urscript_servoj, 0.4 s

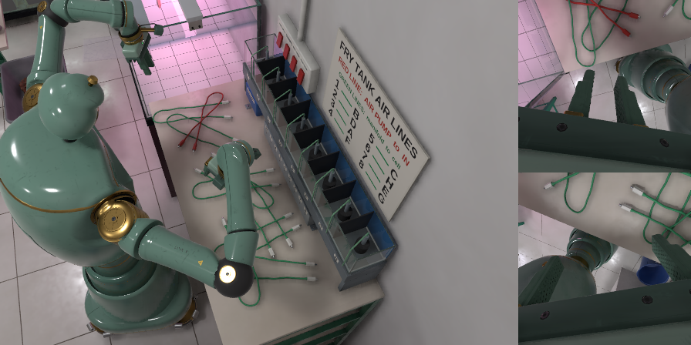R joints 114 69 -88 127 151 -109 80, 355 -242 256, -8 25 -96, 24 -93 -26, 110. L joints 122 60 -84 122 151 -118 60, 395 233 322, 14 -13 -98, -71 -71 -1, 26. Torso joints 319. Base. Camera 46 -800 1351, 33 41 -85, 80 -60 2
servoj([1.9923, 1.2037, -1.5389, 2.2083, 2.6427, -1.9023, 1.4048]) # right
rq_move(0) # right
servoj([2.1372, 1.0502, -1.4731, 2.1252, 2.6365, -2.0618, 1.0414]) # left
rq_move(195) # left
set_torso([0.319])
set_base([0.000, 0.000, 0.0000])

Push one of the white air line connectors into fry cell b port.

servoj([1.9901, 1.2043, -1.5401, 2.2089, 2.6386, -1.8992, 1.4022]) # right
servoj([2.1012, 1.0332, -1.4626, 2.1196, 2.5905, -2.0302, 1.0181]) # left
